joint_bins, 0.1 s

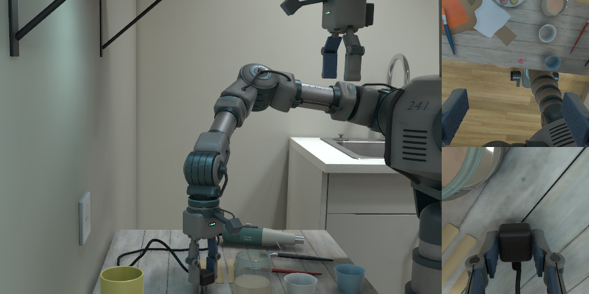R joints 108 4 -127 78 -66 58 -62, 532 12 39, -1 3 -100, 82 57 1, 35. L joints 154 46 -104 111 138 -103 66, 331 195 444, 0 0 -100, 0 -100 0, 96. Torso joints 287. Camera 678 1127 475, -15 -98 -15, -99 15 2

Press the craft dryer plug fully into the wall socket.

129 128 129 129 128 129 128 0 128 128 128 128 128 128 128 255 128
